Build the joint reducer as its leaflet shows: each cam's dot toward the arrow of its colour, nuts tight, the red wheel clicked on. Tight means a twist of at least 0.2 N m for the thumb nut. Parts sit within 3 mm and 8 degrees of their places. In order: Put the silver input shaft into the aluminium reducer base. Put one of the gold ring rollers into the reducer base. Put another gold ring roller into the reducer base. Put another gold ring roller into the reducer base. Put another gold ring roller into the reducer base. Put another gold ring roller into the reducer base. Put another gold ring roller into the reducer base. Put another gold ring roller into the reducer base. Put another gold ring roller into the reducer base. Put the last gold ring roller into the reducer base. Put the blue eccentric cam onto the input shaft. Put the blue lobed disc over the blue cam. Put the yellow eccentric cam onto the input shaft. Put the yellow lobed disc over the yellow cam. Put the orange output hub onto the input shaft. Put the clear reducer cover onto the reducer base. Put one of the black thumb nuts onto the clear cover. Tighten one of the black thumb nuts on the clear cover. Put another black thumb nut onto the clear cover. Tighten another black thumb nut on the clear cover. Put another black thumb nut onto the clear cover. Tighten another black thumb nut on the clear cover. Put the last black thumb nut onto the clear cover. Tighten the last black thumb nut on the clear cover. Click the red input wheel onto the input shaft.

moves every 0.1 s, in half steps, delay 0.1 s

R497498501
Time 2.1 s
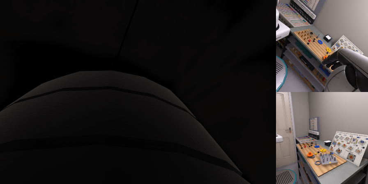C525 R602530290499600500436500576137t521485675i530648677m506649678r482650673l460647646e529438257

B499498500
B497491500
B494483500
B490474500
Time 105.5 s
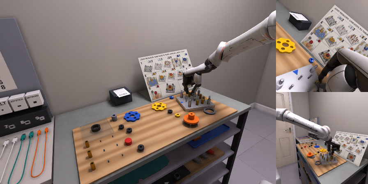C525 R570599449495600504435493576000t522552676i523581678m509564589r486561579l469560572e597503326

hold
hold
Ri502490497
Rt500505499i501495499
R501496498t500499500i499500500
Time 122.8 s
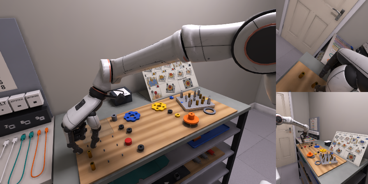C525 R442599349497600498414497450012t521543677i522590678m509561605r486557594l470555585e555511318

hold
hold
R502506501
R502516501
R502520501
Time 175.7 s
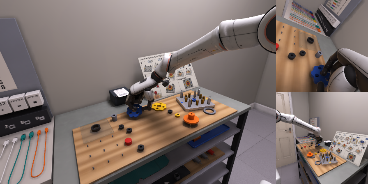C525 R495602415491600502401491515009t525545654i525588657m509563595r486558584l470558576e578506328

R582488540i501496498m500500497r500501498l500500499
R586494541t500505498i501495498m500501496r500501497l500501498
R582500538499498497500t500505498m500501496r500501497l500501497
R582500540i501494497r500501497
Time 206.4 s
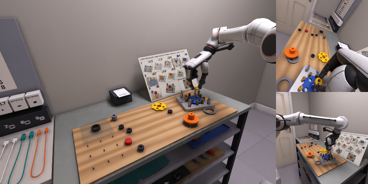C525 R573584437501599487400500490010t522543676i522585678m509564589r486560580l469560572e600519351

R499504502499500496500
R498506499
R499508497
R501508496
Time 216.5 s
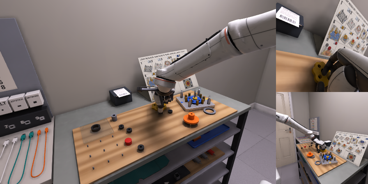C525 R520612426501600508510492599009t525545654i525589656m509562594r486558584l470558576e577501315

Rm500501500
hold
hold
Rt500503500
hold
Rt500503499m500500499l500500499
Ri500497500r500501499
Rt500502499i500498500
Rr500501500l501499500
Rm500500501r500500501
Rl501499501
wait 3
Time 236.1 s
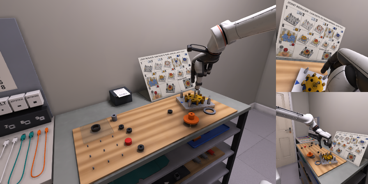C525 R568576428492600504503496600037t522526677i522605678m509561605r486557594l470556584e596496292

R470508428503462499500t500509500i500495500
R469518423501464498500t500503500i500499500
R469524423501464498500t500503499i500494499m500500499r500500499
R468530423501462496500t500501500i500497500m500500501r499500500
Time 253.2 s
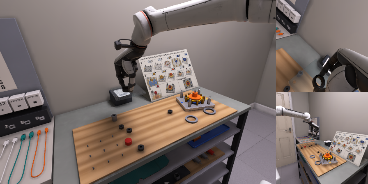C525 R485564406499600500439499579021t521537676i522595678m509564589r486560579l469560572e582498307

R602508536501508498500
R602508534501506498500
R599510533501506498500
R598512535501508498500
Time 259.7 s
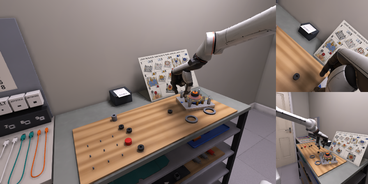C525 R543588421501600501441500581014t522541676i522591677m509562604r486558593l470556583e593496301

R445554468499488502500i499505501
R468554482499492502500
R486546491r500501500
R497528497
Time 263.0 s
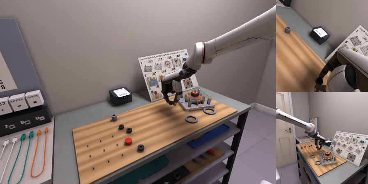C525 R537591422500600501435500576009t521545676i522588678m509562591r486558581l469558574e592497306

R557466579m500502498r499502499l500501499
R558474581
R555484572
R547492563
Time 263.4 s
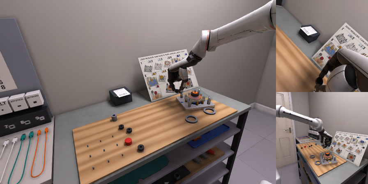C525 R549585439500600500435500576010t521545676i522588678m509564589r485560580l469560572e592500319

R537502549
R529512536
R517518520
R506518508
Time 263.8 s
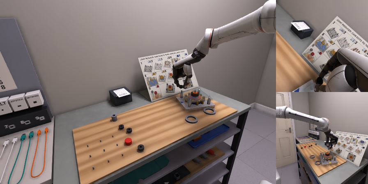C525 R557586449500600499435501576010t521545676i522588678m509564589r485560580l469560572e593503326

R500514500
hold
hold
hold
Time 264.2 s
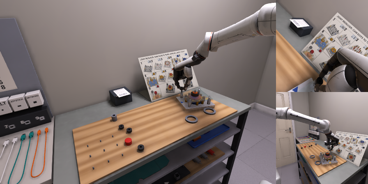C525 R557589449500600500435500576010t521545676i522588678m509564589r485560580l469560572e593503327

hold
R501500498499500497500
R501500498495500494500
R501500498494500494500
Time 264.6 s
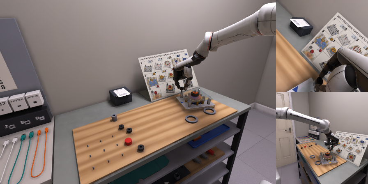C525 R557589449502600498435503576010t521545676i522588678m509564589r485560580l469560572e593503328

R501500498
R501502498
R501506498
R503508499
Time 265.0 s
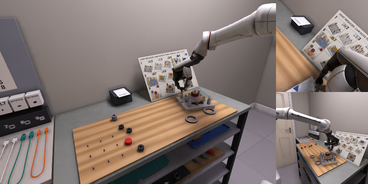C525 R557590449504600497435505576010t521545676i522588678m509564589r485560580l469560572e592504329

R503508499
R501508498
hold
R501502498t501507498i500495499r500501499
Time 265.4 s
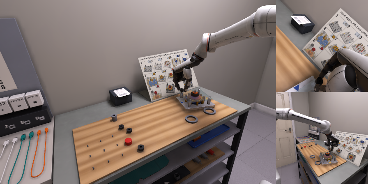C525 R557592449504600497435505576010t521545677i522588678m509564589r485560580l469560572e592504329

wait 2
R501498498t500508498i501492498r500500501
Rt500500499i500499499m500500502r500499502l500499502
Rt500495500i500505500m500499504r500499503l500499503
Rt497496500i504505500m500499504r500499503
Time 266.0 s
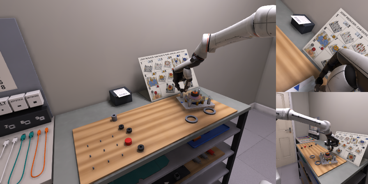C525 R557592449504600497435505576012t521543676i522589677m509564590r486560581l468559574e592504329

Rt490499500i510502500m500500504r500499503l501500503
Rt484505500i515495500m500500503r500500503
Rt483509500i515491500m500500503r500500502
Rt490509500i508491500r500500502l501499502
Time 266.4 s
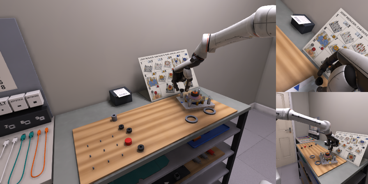C525 R557592449504600497435505576009t506545676i537587678m509563595r486560585l469559577e592504329

Rt499509500i501492499m500500502
Rt506509499i495491498
Rt508509499i495491498r500500501
Rt507504500i496494499m500500501l500500501
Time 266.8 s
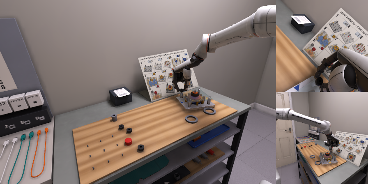C525 R557592449504600497435505576000t505554676i538580678m509563597r486559586l469558578e592504329

Rt508503500i496495498
Rt509502500i495496498r500500501
Rt510502499i494497498
Rt511503498i493496497
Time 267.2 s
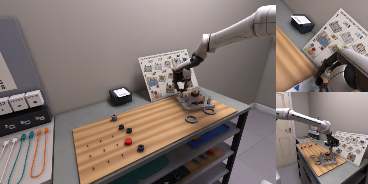C525 R557592449504600497435505576002t508550677i534583678m509563597r486559587l469558579e592504329

Rt512504498i493495497m500500501
Rt512505498i493494497
Rt511507498i494493498
Rt509508498
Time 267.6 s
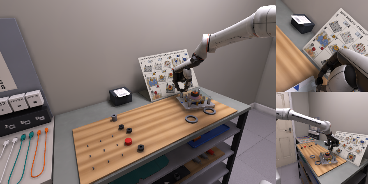C525 R557592449504600497435505576008t518546677i524587678m509563598r486559588l469558579e592504329

Rt504498500i498502500
Rt501495500i499505500
Rt499495500i501505500
Rt493498500i507502500
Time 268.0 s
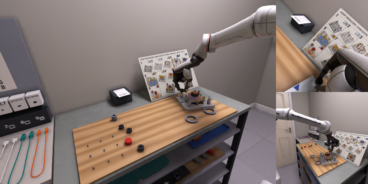C525 R557592449504600497435505576014t521542677i522591678m509563598r486559588l469558579e592504329

Rt486503500i513497500
Rt483508500i516493500
Rt488509500i512491500
Rt496509499i504492499
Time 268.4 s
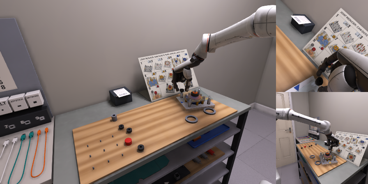C525 R557592449504600497435505576006t503547677i540586678m509563598r486559588l469558579e592504329

Rt504509499i497491498
Rt507510499i494491498
Rt508505500i496494499
Ri496495499
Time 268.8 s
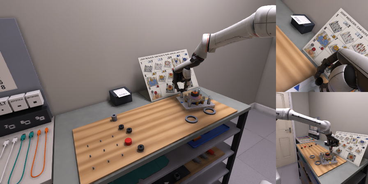C525 R557592449504600497435505576000t505553676i537580678m509563598r486559588l469558579e592504329

Rt508503499i496496498
Rt509503499i494496498
Rt511503498i493496497
Rt512504498i492496497
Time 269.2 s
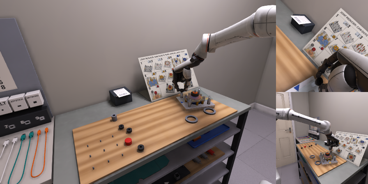C525 R557592449504600497435505576003t509549676i533584678m509563598r486559588l469558579e592504329

Rt513505498i493495497
Rt512506498i494493498
Ri496492498
Rt504499500i497501500
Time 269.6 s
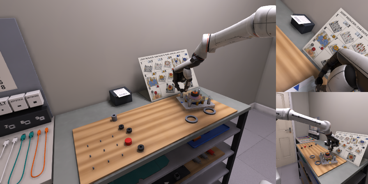C525 R557592449504600497435505576009t520545677i523587678m509563598r486559588l469558579e592504329

Rt502496500i499504500
Rt501495500i500505500
Rt496497500i504503500
Rt488501500i511499500
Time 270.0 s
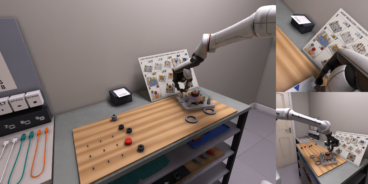C525 R557592449504600497435505576015t521541677i523592678m509563598r486559588l469558579e592504329

Rt483506500i516494500
Rt484509500i514492500
Rt492509499i507492499
Rt501509499i499491498
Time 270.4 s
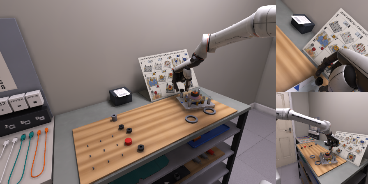C525 R557592449504600497435505576004t502549677i540584678m509563598r486559588l469558579e592504329

Rt507510499i495490498
Rt509506500i495493499
hold
Rt508503500i496495498
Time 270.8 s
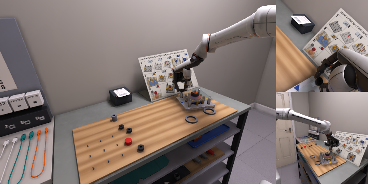C525 R557592449504600497435505576000t506553676i537581678m509563598r486559588l469558579e592504329

Rt509503499i495496497
Rt510503499i493496497
Rt511503498i492496497
Rt512504498i492495498
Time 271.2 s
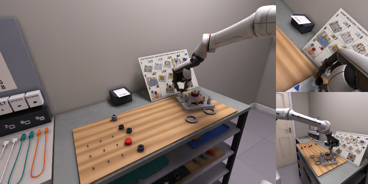C525 R557592449504600497435505576005t511548677i531585678m509563598r486559588l469558579e592504329

Rt511506498i493494498
Rt510507498i495493498
Rt505499500i496501500
Rt503497500i498503500
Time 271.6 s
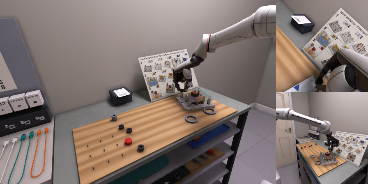C525 R557592449504600497435505576009t520545677i522587678m509563598r486559588l469558579e592504329

Rt501495500i499505500
Rt498496500i502504500
Rt491499500i508501500
Rt485504500i515496500
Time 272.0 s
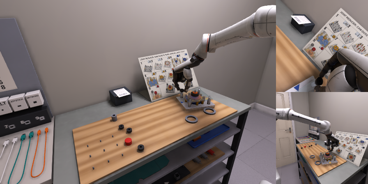C525 R557592449504600497435505576016t518540677i525592678m509563598r486559588l469558579e592504329

Rt483509500i516492500
Rt489510500i510491500
Rt498510499i502492499
Rt505510499i496491498
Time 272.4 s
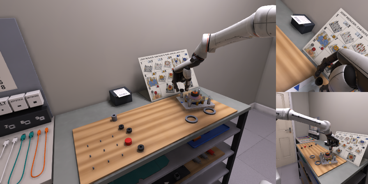C525 R557592449504600497435505576001t502551677i540582678m509563598r486559588l469558579e592504329

Rt508509499i495491498
Rt508504500i496494498
Rt508503500i496495498
Rt509502500i495496498
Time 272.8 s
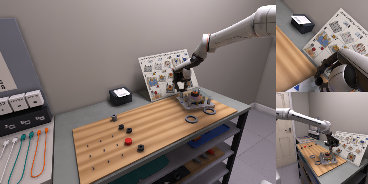C525 R557592449504600497435505576000t506553677i537581678m509563598r486559588l469558579e592504329

Rt510503499i494496498
Rt511503498i493496497
Rt511504498i492495497
Rt512505498i493494498
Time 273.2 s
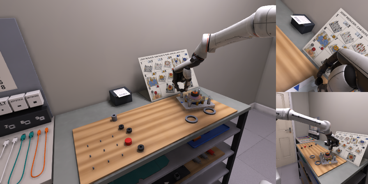C525 R557592449504600497435505576006t513548677i529586678m509563598r486559588l469558579e592504329

Rt510506498i494493498
Rt509508498
Rt504498500i497502500
Rt502495500i499505500
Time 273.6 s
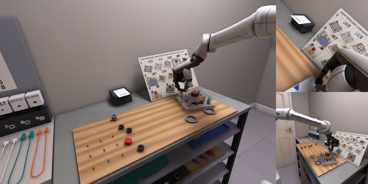C525 R558592449504600497435505576009t520545677i522587678m509563598r486559588l469558579e592504329

Ri500505500
Rt495498500i506503500
R501500498t487502500i512498500
Rt482507500i516493500
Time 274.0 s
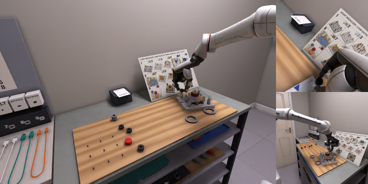C525 R557592449504600497435505576015t516541677i528592678m509563598r486559588l469558579e592504329

Rt485509499i513492499
Rt494509499i506492499
Rt503510499i499491498
Rt508510499i495490498
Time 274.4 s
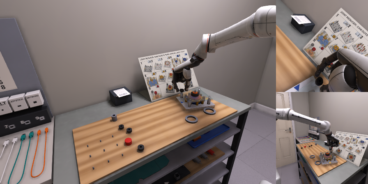C525 R557592449504600497435505576000t503552676i540581677m509563598r486559588l469558579e592504329

Rt508506500i495493499
Rt507503500i495495499
Rt508503500i495496498
Rt509503499i494496498
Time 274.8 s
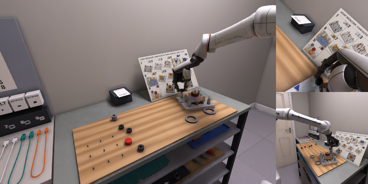C525 R557592449504600497435505576000t507552677i536581678m509563598r486559588l469558579e592504329

Rt511503499i494496498
Rt511503498i493496497
Rt512505498i493495497
Rt511506498i493494498
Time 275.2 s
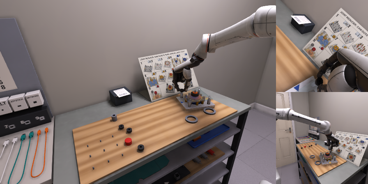C525 R557592449504600497435505576007t514547677i528586678m509563598r486559588l469558579e592504329

Rt510508498i495493498
Rt505499500i496501500
Rt503496500i499503500
Rt502495500i500505500
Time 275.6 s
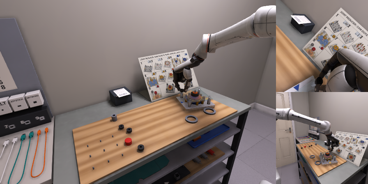C525 R557592449504600497435505576011t520544677i522589678m509563598r486559588l469558579e592504329

Rt497497500i503504500
Rt490500500i510501500
Rt484505500i515495500
Rt483509500i515491500
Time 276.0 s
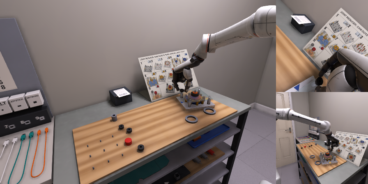C525 R557592449504600497435505576014t512542677i532591678m509563598r486559588l469558579e592504329

Rt490509499i508491499
Rt499510499i501491499
Rt507510499i496491498
Rt508509499i495491498
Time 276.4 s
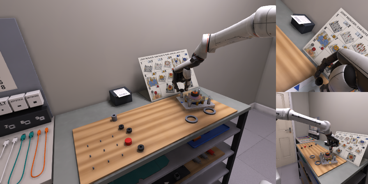C525 R557592449504600497435505576000t504553676i539580678m509563598r486559588l469558579e592504329

Rt508504500i496495498
Ri496495498
Rt509502499i495496498
Rt510502499i493496498
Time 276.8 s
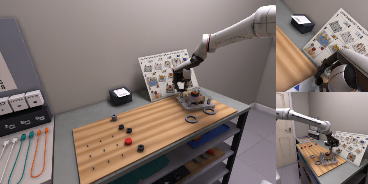C525 R557592449504600497435505576000t507552677i536582678m509563598r486559588l469558579e592504329

Rt511503498i492496497
Rt512504498i492496497
Rt512506498i493494497
Rt511507498i495493498
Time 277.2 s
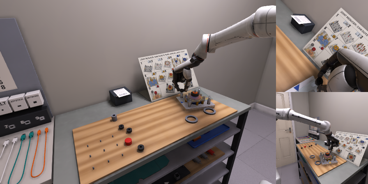C525 R557592449504600497435505576008t515546676i526587678m509563598r486559588l469558579e592504329

Rt509508498i497492498
Rt503498500i498502500
Rt501495500i499505500
Rt499495500i501505500
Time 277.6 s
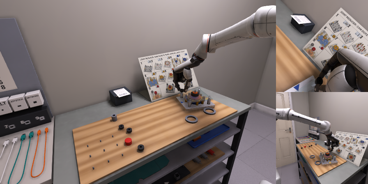C525 R557592449504600497435505576011t521544677i522589678m509563598r486559588l469558579e592504329

Rt493498500i507502500
Rt486503500i513497500
Rt483508500i516493500
Rt488509500i512491500
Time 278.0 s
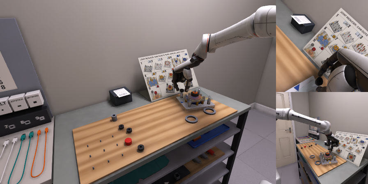C525 R557592449504600497435505576011t508544677i535589678m509563598r486559588l469558579e592504329

Rt496509499i504492499
Rt504509499i498491498
Rt507510499i494491498
Rt507505500i495494499
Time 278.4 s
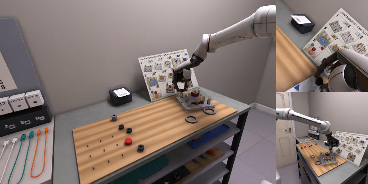C525 R557592449504600497435505576000t505553676i539580677m509563598r486559588l469558579e592504329

Rt507504500
Rt509503499i496495498
Rt510503499i495496498
Rt511503498i493496497
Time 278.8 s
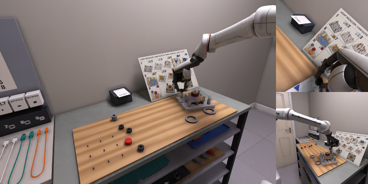C525 R557592449504600497435505576001t508550677i535583678m509563598r486559588l469558579e592504329

Rt511504498i492496497
Rt511505498i492495497
Rt511506498i494494498
Ri496493498
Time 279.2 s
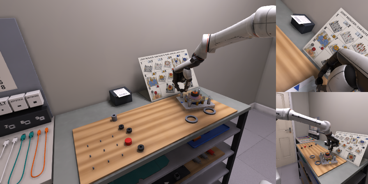C525 R557592449504600497435505576008t517546677i525587678m509563598r486559588l469558579e592504329

Rt504499500i497501500
Rt502496500i498504500
Rt501495500i499505500
Rt496497500i504503500
